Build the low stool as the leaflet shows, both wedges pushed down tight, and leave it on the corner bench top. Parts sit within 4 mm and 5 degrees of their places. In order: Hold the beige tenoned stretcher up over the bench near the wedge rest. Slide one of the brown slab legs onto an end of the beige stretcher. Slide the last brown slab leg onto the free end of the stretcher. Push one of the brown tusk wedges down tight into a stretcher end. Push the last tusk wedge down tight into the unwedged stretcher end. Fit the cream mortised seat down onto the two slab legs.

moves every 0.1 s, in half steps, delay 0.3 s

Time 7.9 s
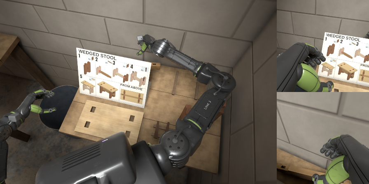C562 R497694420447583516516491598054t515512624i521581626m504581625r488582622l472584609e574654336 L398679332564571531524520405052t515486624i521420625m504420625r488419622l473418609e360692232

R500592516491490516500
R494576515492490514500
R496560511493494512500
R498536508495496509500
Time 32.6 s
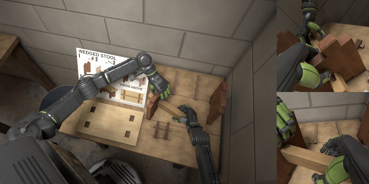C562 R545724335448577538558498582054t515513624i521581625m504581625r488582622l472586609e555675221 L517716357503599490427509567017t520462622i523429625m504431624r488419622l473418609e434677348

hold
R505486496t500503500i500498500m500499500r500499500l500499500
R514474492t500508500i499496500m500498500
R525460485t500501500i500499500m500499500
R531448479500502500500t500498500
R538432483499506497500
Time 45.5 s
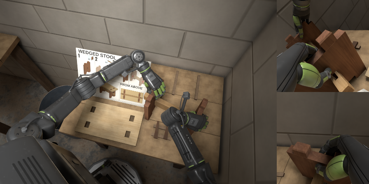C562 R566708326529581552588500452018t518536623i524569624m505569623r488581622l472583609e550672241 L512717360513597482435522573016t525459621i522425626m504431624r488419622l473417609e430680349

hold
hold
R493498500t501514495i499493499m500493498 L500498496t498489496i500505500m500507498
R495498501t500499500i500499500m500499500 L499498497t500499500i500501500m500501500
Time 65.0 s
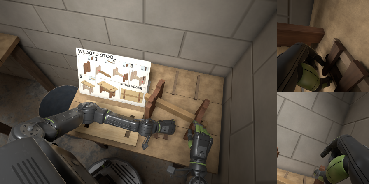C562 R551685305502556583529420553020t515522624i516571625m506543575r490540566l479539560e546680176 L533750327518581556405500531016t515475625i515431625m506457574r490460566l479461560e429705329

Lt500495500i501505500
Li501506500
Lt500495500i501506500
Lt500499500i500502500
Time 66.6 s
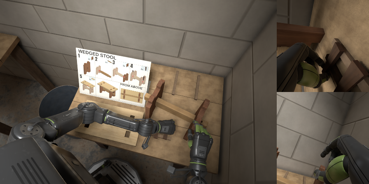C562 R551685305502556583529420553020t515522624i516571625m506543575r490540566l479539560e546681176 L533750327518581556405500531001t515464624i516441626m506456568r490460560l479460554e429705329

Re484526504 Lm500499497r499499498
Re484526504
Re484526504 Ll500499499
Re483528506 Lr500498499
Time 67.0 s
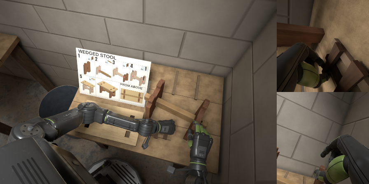C562 R551685305502556583529420553020t515522624i516571625m506543575r490540566l479539560e542687177 L533750327518581556405500531001t515464624i516441626m506456565r490459557l478459552e429705329

Re483526509
Re482528508
Re481528510
hold
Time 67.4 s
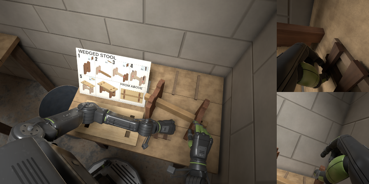C562 R551685305502556583529420553020t515522624i516571625m506543575r490540566l479539560e539693178 L533750327518581556405500531001t515464624i516441626m506455563r490457556l478458551e429705329

hold
hold
R489496498497500498500 L498488499
R478492499492498498500 L498472499498500499500
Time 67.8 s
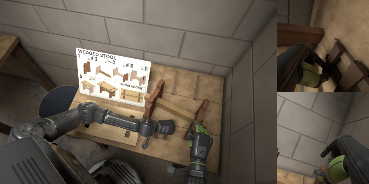C562 R551685304502556583529420553020t515522624i516571625m506543575r490540566l479539560e535698179 L533750327518581556405500531001t515464624i516441626m506455563r490457556l478458551e429705329

R463484497484496495500 L497452501493500500500
R449478496479492492500 L498438503486500504500e509470528
R444478497480486491500 L500434504477498503500e512466530
R446482501484482488500 L501436503469496505500
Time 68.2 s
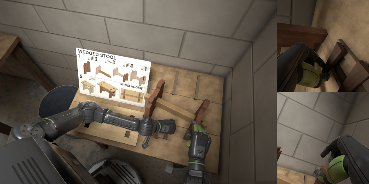C562 R548684304502559581528422556020t515522624i516571625m506543575r490540566l479539560e536697179 L533746327518582555405501531001t515464624i516441626m506455563r490457556l478458551e430704329

R459488504488482489500 L501438503466496506500
R471490502493484492500 L502438504465498505500t502490497
R483494502497488494500 L500438504465498505500
R488496500499492497500 L500440504466496506500
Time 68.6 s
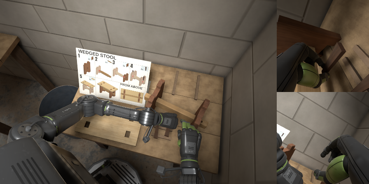C562 R537681304499570572515429569020t515522624i516571625m506543575r490540566l479539560e542690181 L534733327515591539404503529001t515464624i516441626m506455563r490457556l478458551e431698335

R493496500 L500440504467496504500
R496496500500498500500 L501440503466496503500
L501442505466496506500
L500448504469498505500
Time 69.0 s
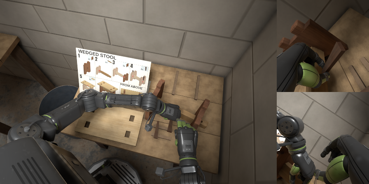C562 R534680304497571570507430571020t515522624i516571625m506543575r490540566l479539560e546684181 L534721327511598515403507525001t515464624i516441626m506455563r490457556l478458551e434692339

L501454503475498504500
L499464502480498502500
L497474501486498501500
L497484501490498501500
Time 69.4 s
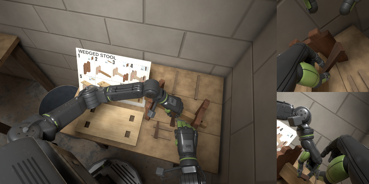C562 R534680304496571570507430571020t515522624i516571625m506543575r490540566l479539560e547683181 L535709327507599491403509521001t515464624i516441626m506455563r490457556l478458551e437687341

hold
hold
hold
R496508507501504498500
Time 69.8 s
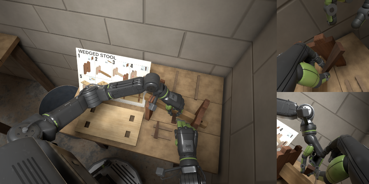C562 R534680304496571570507430571020t515522624i516571625m506543575r490540566l479539560e547683181 L535704327506598481402510519001t515464624i516441626m506455563r490457556l478458551e439685341

R496518511503506499500
R494526518504506500500
R494530522504508500500
R495528525503506499500
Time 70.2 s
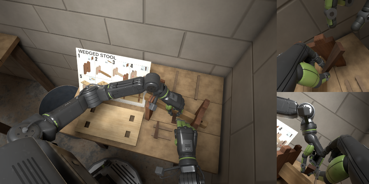C562 R534682305498571570508430571020t515522624i516571625m506543575r490540566l479539560e546685182 L535704327506598481402510519001t515464624i516441626m506455563r490457556l478458551e439685341

R498524524
R496516519
R497512512
R497504505
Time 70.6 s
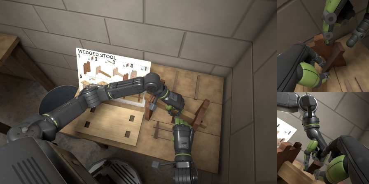C562 R534688310501569572511428569020t515522624i516571625m506543575r490540566l479539560e541695186 L535704327506598481402510519001t515464624i516441626m506455563r490457556l478458551e439685341

R497500501
hold
hold
Rt500506500i499496500
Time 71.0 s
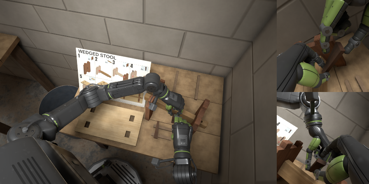C562 R534691312501569572511428569020t515522624i516571625m506543575r490540566l479539560e540697189 L535704327506598481402510519001t515464624i516441626m506455563r490457556l478458551e439685341

hold
Rt501506500i500496500
Rt500505500i500495500
Rt500504500
Rt500504500i500496500
Rt500505500i500495500
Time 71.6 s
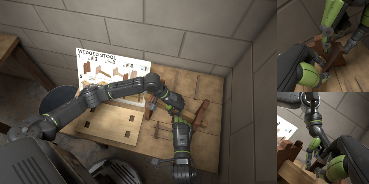C562 R534691312501569572511428569013t515528624i515567625m506543575r490540566l479539560e540697189 L535704327506598481402510519001t515464624i516441626m506455563r490457556l478458551e439685341

Ri501495500
Rt500505500i501495500
Rt500505500i501495500
Rt500505500i500495500
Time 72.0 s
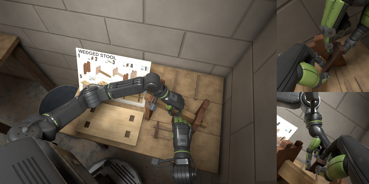C562 R534691312501569572511428569005t515533625i515562625m506543575r490540566l479539560e540697189 L535704327506598481402510519001t515464624i516441626m506455563r490457556l478458551e439685341

Rt501506498i501493498m500500499l500500499
Rt501513494i502486494m500500497r500500497l501500497
Rt502520491i504481491
Rm500500497r500500497
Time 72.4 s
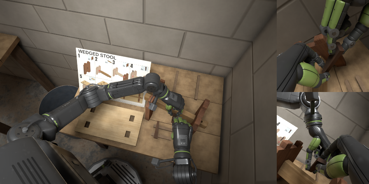C562 R534691312501569572511428569000t515537625i516559626m506543575r490540566l479539560e540697189 L535704327506598481402510519001t515464624i516441626m506455563r490457556l478458551e439685341

Rt502520492m500500497r500500497l501500497
Ri500482492m500500497
Rt502519493m500500497r500500497
Rm500500497r500501497l500500498
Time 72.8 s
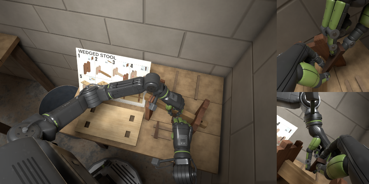C562 R534691312501569572511428569000t515538624i519557625m506543572r490540563l479539557e540697189 L535704327506598481402510519001t516465625i516442626m506455563r490457556l478458551e439685341

Lt501495498i501505498
Rm500500497r500501497l500501498 Lt501500500i500501500
Lt500502500i499498500
Rm500500497r500501498 Lt500504500i499496500
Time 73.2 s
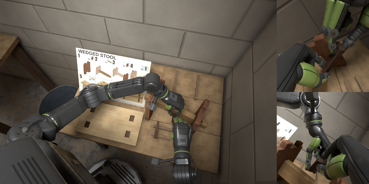C562 R534691312501569572511428569000t515537624i516557625m506544568r490540560l479539554e540698189 L535704327506598481402510519001t516465625i516442626m506455563r490457556l478458551e439685341

Rm500501498l500501499 Lt499510500i499490500m500500502r500501502l500501501
Lt499511500i499488500m500503504r500504504l501503503
Rm500501499r499501499l500501499 Lt499508500i499492500m500500505r500501505l501502505
Lm500500504r500501503
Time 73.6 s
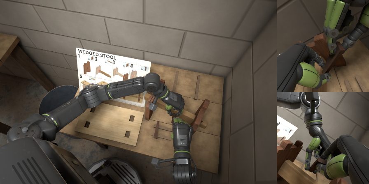C562 R534691312501569572511428569000t515538624i516557625m506544565r490541557l479540552e540697189 L535704327506598481402510519005t516467625i516440626m506455563r490457556l478458551e439685341

Lm500500506r500499505l500500502
Lm500500505l500500503
Lm500500505
Lt500499500r500500502l500500503
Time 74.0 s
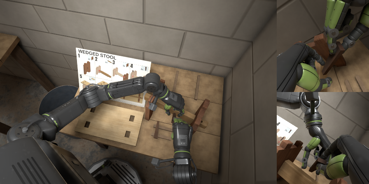C562 R534691312501569572511428569000t515538624i516557625m506545563r490542556l478541551e540697189 L535704327506598481402510519020t515477625i515429626m506456568r490459561l479461555e439685341

hold
Lr500501501l501500501
Lr500501501l501500501
L496490502
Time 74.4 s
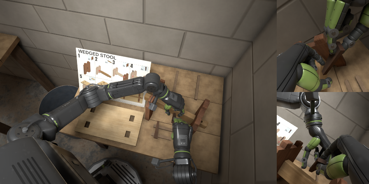C562 R534691312501569572511428569000t515538624i516557625m506545563r490542556l478541551e540697189 L535704327506598481402510519020t515477625i515429626m506457574r490459565l478461559e439685341

Rt504520493i503482493r500501500 L495476504
R496494507497500501500 L494458510
R496490519495502501500 L491442516500502500500
R499480541490504506500 L485442538502506501500
R502468564483508509500 L474454568501512503500
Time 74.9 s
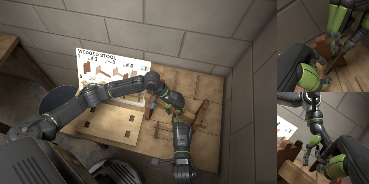C562 R534691312501569572511428569000t515538624i516557625m506545563r490542556l478541551e540697189 L535701328506598481402510519019t515477625i515429626m506457574r490460566l479461560e439684341

R516452565475510511500 L467468592501516505500
R538436545471512513500 L463476599501518505500
R563428518471512513500 L475480559500510500500
R579430495471512513500 L498488487501494491500
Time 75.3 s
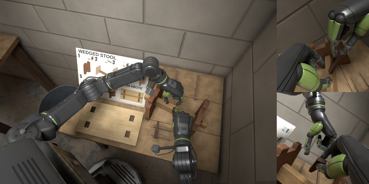C562 R535686323499576565518436575000t515538624i516557625m506545563r490543556l478541551e542698202 L531691339504598482404508525019t515477625i515429626m506457574r490460566l479461560e440677345

R588442479471512511500 L514494436501484487500
R594464469472512509500 L517498427498482487500
R598486467471512506500 L515498442498486492500
R600504468471512506500 L510500462499492495500
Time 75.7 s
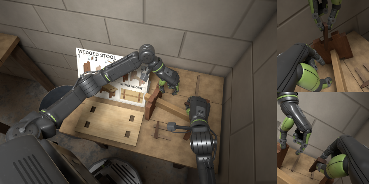C562 R550672325496588546531457585000t515538624i516557625m506545563r490543556l478541551e552684217 L529688346506598482404511527019t515477625i515429626m506457574r490460566l479461560e438672348

R583528472474512508500 L504500481499496497500
R564560477475512511500 L498500492498498499500
R533582487480510514500
R506592497488508514500
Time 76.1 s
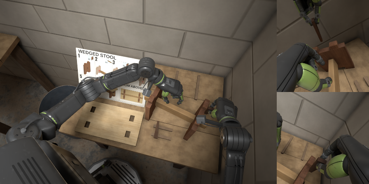C562 R571671317493596527541478589000t515538624i516557625m506545563r490543556l478541551e556672219 L532688335513598482403516519019t515477625i515429626m506457574r490460566l479461560e437679346

R490582513491506511500
R486556531
R488530537499502502500
R491514532
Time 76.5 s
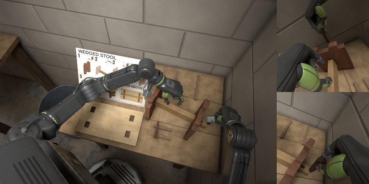C562 R578690315483597515548495588000t515538624i516557625m506545563r490543556l478541551e556674219 L532688334513597482403517518019t515477625i515429626m506457574r490460566l479461560e437679346

R493504519
R497498505
R498496499
hold
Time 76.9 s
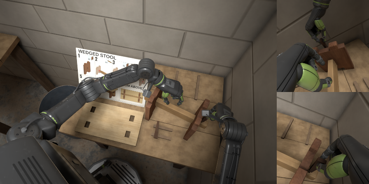C562 R576696322481597514549497587000t515538624i516557625m506545563r490543556l478541551e553677225 L532688335513597481403517518019t515477625i515429626m506457574r490460566l479461560e437679346

hold
R494500499
R491504495502500501500
R492508493503500502500
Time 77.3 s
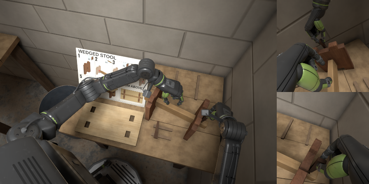C562 R576696322482597514549497587000t515538624i516557625m506545563r490543556l478541551e553677226 L532688334513597482403517518019t515477625i515429626m506457574r490460566l479461560e437679346

R492506493504500500500
R493502496t503518493i504480492
hold
hold
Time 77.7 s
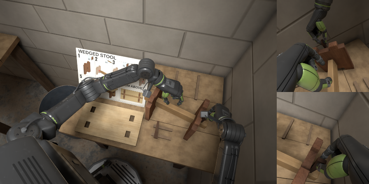C562 R575698322481597516549496587000t515538624i516557625m506545563r490543556l478541551e553679224 L532688335513597481403517518019t515477625i515429626m506457574r490460566l479461560e437679346

hold
Rt507518493i495481491
hold
Rt510518493i495481490
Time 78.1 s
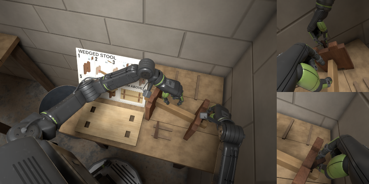C562 R575698321481597516549495587000t512540624i525555625m506545563r490543556l478541551e553679223 L532688335513597481403517518019t515477625i515429626m506457574r490460566l479461560e437679346

hold
Rt512517493
Rt512519492i500481491
Ri502483493
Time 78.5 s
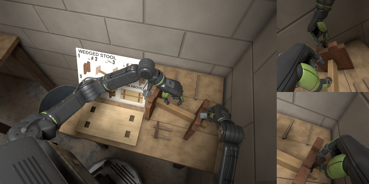C562 R575698321481597516549495587000t512540623i521556625m506545563r490543556l478541551e553679223 L532688334513597481403517518019t515477625i515429626m506457574r490460566l479461560e437679346

hold
Rt500520492
hold
hold
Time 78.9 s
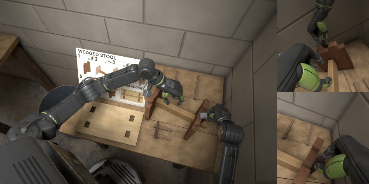C562 R575698321481597516549495587000t522538624i517556625m506545563r490543556l478541551e553679223 L532688334513597481403517518019t515477625i515429626m506457574r490460566l479461560e437679346

Rt498519493i501481492
hold
hold
hold
